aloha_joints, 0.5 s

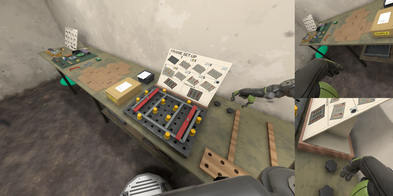R joints 69 85 -80 54 125 -56 -57, 417 -666 923, 0 0 -100, 97 23 0, 50, tips 15 15 124, 23 79 125, 6 79 125, -10 40 66, -21 39 60. L joints 74 108 -35 121 104 -86 20, 301 430 1180, 0 0 -100, -100 0 0, 96, tips 15 12 123, 21 -106 124, 4 -106 125, -13 -107 122, -28 -104 102. Torso joints 420. Base. Head -10 45. Camera 100 -15 1392, 70 -12 -71, -18 -98 0
[1.285, 1.883, -0.604, 2.104, 1.814, -1.495, 0.341, 1.00, 0.015, 0.012, 0.123, 0.021, -0.106, 0.124, 0.004, -0.106, 0.125, -0.013, -0.107, 0.122, -0.028, -0.104, 0.102, 1.204, 1.487, -1.388, 0.942, 2.185, -0.986, -0.987, 0.52, 0.015, 0.015, 0.124, 0.023, 0.079, 0.125, 0.006, 0.079, 0.125, -0.010, 0.040, 0.066, -0.021, 0.039, 0.060, 0.420, 0.000, 0.000, 0.000, -0.176, 0.784]

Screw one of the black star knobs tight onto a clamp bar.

[1.286, 1.883, -0.604, 2.104, 1.814, -1.495, 0.341, 1.00, 0.015, 0.012, 0.123, 0.021, -0.106, 0.124, 0.004, -0.106, 0.125, -0.013, -0.107, 0.122, -0.028, -0.104, 0.102, 1.095, 1.442, -1.413, 0.891, 2.309, -0.899, -1.086, 0.52, 0.015, 0.014, 0.124, 0.023, 0.079, 0.125, 0.006, 0.079, 0.125, -0.010, 0.040, 0.065, -0.021, 0.039, 0.060, 0.420, 0.000, 0.000, 0.000, -0.175, 0.784]
